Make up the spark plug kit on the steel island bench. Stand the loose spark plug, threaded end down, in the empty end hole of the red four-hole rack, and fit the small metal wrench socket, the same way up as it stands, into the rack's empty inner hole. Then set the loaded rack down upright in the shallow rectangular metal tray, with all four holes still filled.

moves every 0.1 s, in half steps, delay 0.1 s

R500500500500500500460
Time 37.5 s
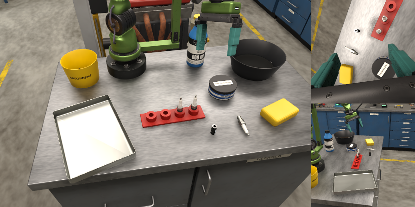C545 R540593394496592461431526568094e475521451

R508500494504494500460
R523500483512484503460
R541510470520470503500
R558520459526458501463
R566538451528450499500
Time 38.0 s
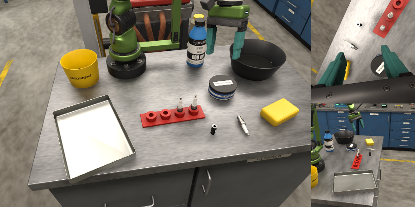C545 R547594390500596471421517558061e480522447

R570558449530446499500
R564576453532444501500
R556590461534444504500
R545598470538446506500
R535600478542450508500
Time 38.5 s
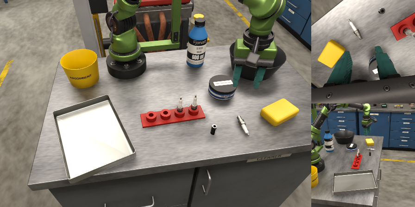C545 R564615377503600507401502511046e502541419

R525594485540458508500
R516584493534466504500
R512568497526476499500e519598445
R508556496516484499500e498578450
R504542494508492498500e493552468
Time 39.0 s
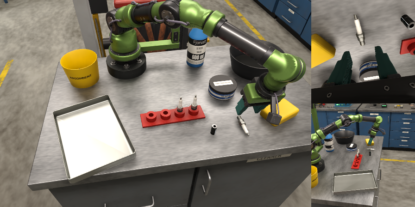C545 R569636375493594534401499483046e511570402

R502532496e497528486
R502520500
hold
hold
hold
R500512498
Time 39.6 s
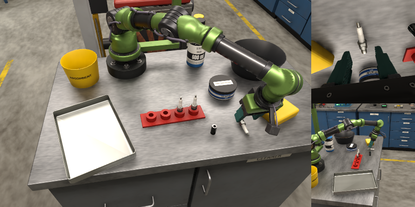C545 R569641374493593535402500482046e511574400

R500524498500504500500
R500534498
R500534500500504500500
R500530500
R500520500
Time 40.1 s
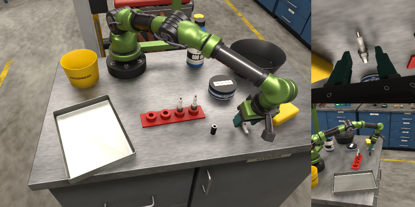C545 R569648374494593536401500484046e511577399

R500510500
hold
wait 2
R500500500500500500460
R500500500500500500460
R500500500500500500460
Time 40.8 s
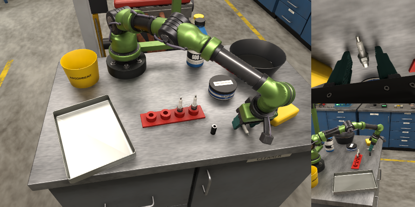C545 R569650374494593535401500484041e511578398

R500500500500500500460
hold
hold
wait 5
R498480498496502502500
R494458496490504504500
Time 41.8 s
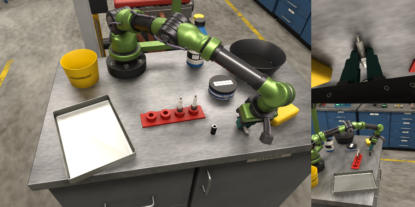C545 R569649374494594535401499485017e511576399

R484430491476508505500
R473408483462512506500
R459394470448520502500
R444396463440524497500
R424408464442526495500
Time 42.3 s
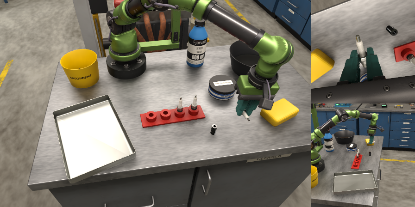C545 R560625368495600497400495501017e499547409

R405426474448528494500
R390450491454526496500
R377474508458526504500
R373496524459528516500
R370512536457528526500
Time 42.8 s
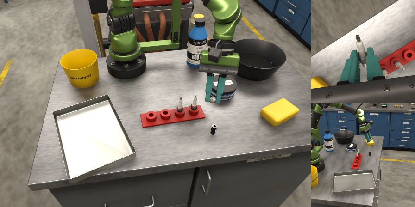C545 R533613366491591460403501524017e484528429

R372524542448528532500
R378532544442526535500
R392544541439524531500
R408552536439518525500
R433558527451510516500e593552444
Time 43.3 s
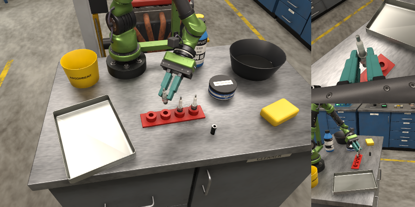C545 R499624378456550425413495549017e490527436

R455558518468504509500e587560444
R475550511484504503500
R490536506494502502500
R496518502
R500506500
